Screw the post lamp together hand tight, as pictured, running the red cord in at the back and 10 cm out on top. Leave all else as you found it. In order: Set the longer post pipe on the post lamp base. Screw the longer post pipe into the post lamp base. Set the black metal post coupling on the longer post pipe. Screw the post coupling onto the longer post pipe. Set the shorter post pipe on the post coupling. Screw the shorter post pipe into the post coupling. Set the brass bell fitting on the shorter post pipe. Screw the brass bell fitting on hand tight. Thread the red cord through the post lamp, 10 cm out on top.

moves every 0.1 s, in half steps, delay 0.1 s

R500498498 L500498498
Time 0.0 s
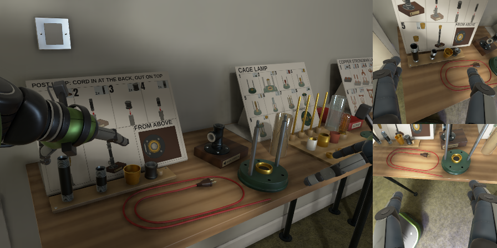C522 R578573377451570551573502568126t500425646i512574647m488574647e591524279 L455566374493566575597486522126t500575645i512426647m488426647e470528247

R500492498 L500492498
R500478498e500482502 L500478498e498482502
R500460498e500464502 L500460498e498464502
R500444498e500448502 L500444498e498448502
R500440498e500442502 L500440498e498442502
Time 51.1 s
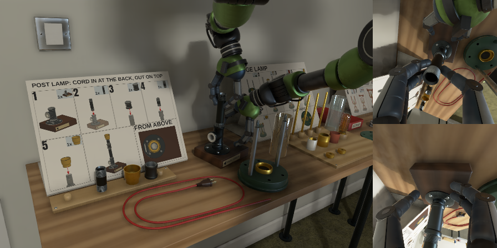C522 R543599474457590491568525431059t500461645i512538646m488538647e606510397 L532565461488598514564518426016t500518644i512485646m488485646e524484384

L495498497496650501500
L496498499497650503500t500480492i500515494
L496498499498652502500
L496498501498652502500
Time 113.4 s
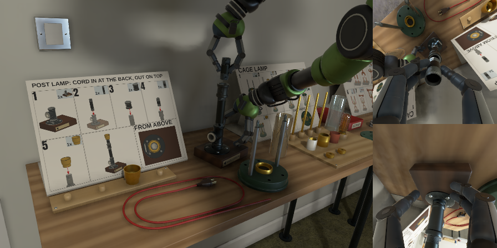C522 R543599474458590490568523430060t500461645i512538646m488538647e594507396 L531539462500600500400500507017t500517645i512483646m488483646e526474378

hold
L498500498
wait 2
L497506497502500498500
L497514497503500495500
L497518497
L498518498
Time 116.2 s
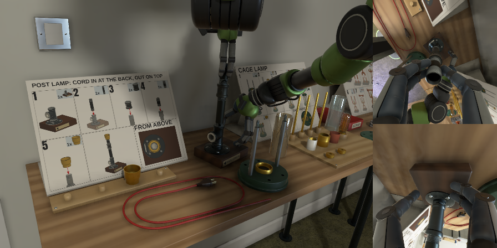C522 R543599474458590490567523430060t500461645i512538647m488538647e594507396 L531541462501600497498503600018t500519645i512484646m488483646e516495361

L500494500t500495499m500503499
L500500500502496502500t500498500i500501500m500501500
L500506500503486503500t500501500i500499500m500499500
L500508498496448501500t500502500i500498500m500498500
L498508500487404499500t500503500i500497500m500497500
Ri500523500 L498506500482370492500t500504500i500495500m500496500
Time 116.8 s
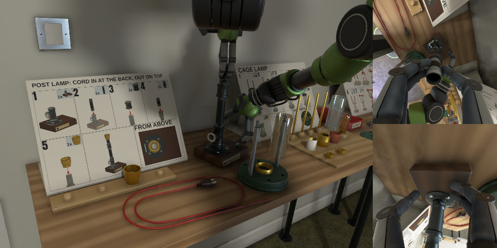C522 R543599474459590490568523430060t500461645i512538647m488538647e594507396 L531542462500600498490502599021t500520646i512483646m488481647e517494362

L497502503481352490500t500508500i500492500m500493500
L494500501483346485500t500506500i500493500
L494500501486344484500
L493500497493344487500
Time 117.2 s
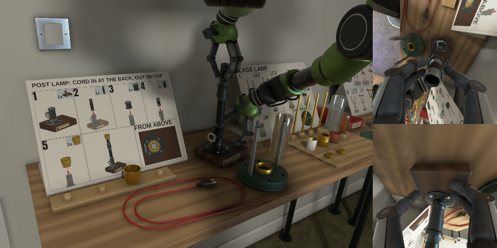C522 R543599474458590490568523430060t500461645i512538646m488538647e594507396 L531543462511599491427515567034t500527646i512476646m488475647e520485371

L495500497496344493500
L497500495500344498500i500499500
L499500494498344500500t500499500
L501500494498344502500
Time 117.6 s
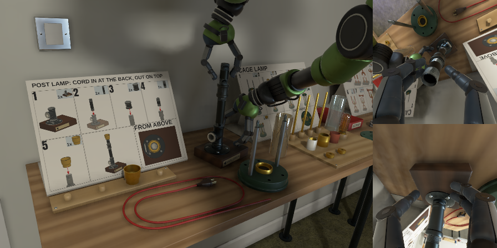C522 R543599474459590490568523430060t500461645i512538646m488538647e594507396 L531543462522598503403522490037t500528646i512474646m488474647e520476378

L501498494498344502500
L501498494498344502500
L501500494498344500500
L503500495498344500500
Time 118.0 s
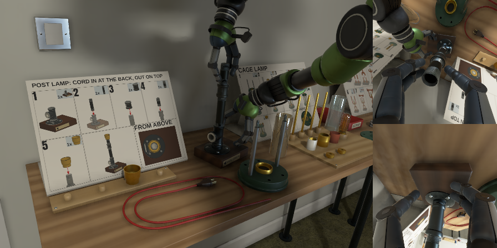C522 R543599474458590490568523430060t500461645i512538646m488538647e594507396 L531543462512598518442522421036t500528646i512473646m488474647e520470382

L503500495498344498500
L503500497498344498500
Ri500522501 L503500497500344498500
L503500497500342498500
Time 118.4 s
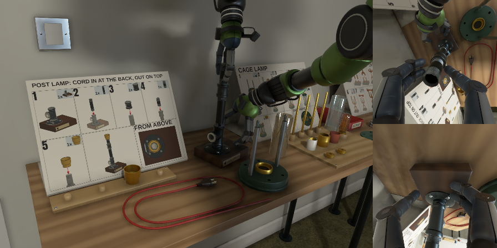C522 R543599474458590490568523430060t500461645i512538646m488538647e594507396 L531543462495598521520522404036t500527646i512473646m488474647e518469383

L504500499500342498500
L504500499500342498500
Ri500522500 L502502502500344498500
L502502502500344498500
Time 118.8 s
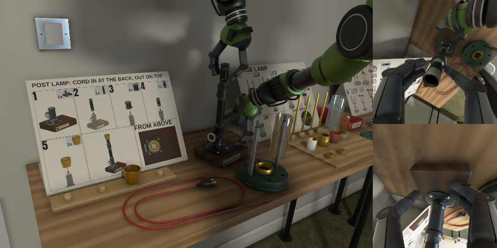C522 R543599474458590490568523430060t500461645i512538647m488538647e594507396 L531543462481598511585522452036t500527646i512473646m488474647e516475380

L500500502502352498500
L502500502502390498500
L504500501502436498500
L504500499
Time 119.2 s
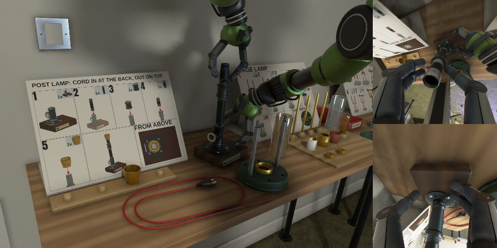C522 R543599474459590490568523430060t500461645i512538647m488538647e594507396 L531543462479598494594522526036t500527646i512473646m488474647e515480375

hold
hold
hold
Lt500495500i500504500m500505500
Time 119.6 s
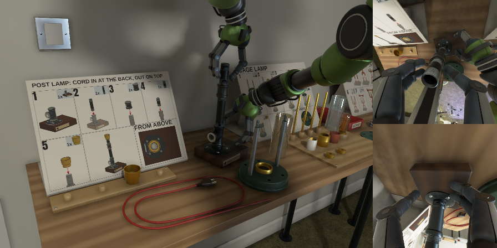C522 R543599474458590490568523430060t500461645i512538647m488538647e594507396 L532543462481598492591521537036t500527646i512473646m488474647e515481375

L500500498500502500500t500494500i500510500m500506500
L500500500500504500500t500494500i500505500
L500500500500506500500t500494500i500505500m500506500
Lt500496499m500503499
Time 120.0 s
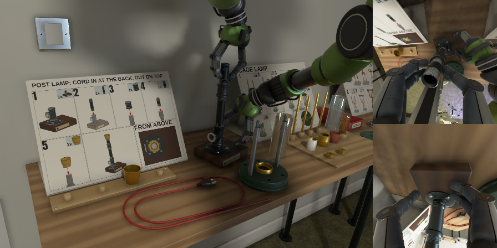C522 R543599474459590490568523430060t500461645i512538647m488538647e594507396 L532544462481598492591521536025t500522646i512480647m488479647e515482375

L500500498500504500500t500489496i500508498m500508498
L498500498500504500500t500487495i500509497m500508497
L498500498500512500500t500488495m500508497
L497498497500544500500t500487495i500508497m500509497
